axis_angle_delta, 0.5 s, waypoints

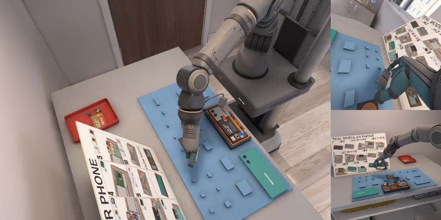R 507 280 882, -10 7 -99, 66 75 -1, 30, tips 13 11 91, 13 69 92, 6 38 54. Base. Camera 684 509 1490, -23 -54 -81, -89 45 -4

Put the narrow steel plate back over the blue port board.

position: -12.1 0.1 0.6; rotation: -0.05 -0.01 -1.00 35.0; gripper: 1.5; thumb: 0.0 0.4 -0.1; index: 0.1 -0.6 -0.1; middle: 0.0 0.0 0.0
base: 0.0 0.0 0.0
